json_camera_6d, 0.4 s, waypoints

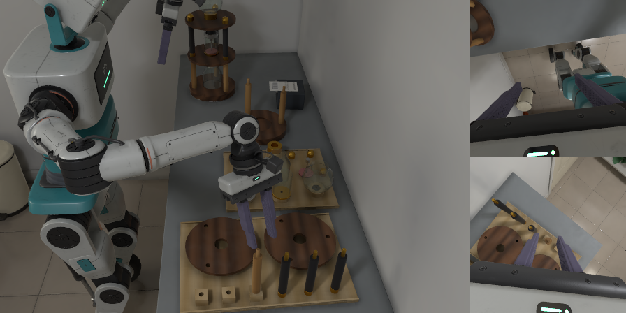R 60 177 973, 19 91 37, -83 35 -43, 44. L -236 -349 1450, -26 76 59, 6 63 -78, 128. Base. Camera 984, 0 -78 -63
{"right": {"position": [0.060, 0.177, 0.973], "rotation": [0.524, 0.226, -0.821, -0.831, 0.348, -0.434], "gripper": 0.044}, "left": {"position": [-0.236, -0.349, 1.450], "rotation": [0.963, 0.170, 0.211, 0.061, 0.625, -0.778], "gripper": 0.128}, "base": [0.000, 0.000, 0.000]}

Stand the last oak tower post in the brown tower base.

{"right": {"position": [0.056, 0.260, 1.033], "rotation": [0.518, 0.229, -0.824, -0.836, 0.343, -0.430], "gripper": 0.044}, "left": {"position": [-0.236, -0.349, 1.450], "rotation": [0.963, 0.170, 0.211, 0.061, 0.626, -0.778], "gripper": 0.128}, "base": [0.000, 0.000, 0.000]}
